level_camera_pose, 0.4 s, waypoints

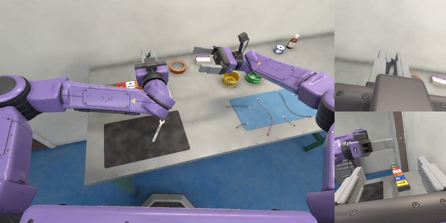R 119 375 478, -98 -16 -11, -11 0 99, 94. L -66 343 458, -20 2 98, 98 0 20, 18. Camera 601, 0 83 55, 100 0 0
R530594370402484489489500599094 L483586364480502598598500520018

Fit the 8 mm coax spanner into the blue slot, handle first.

L482603367477500597597500523000
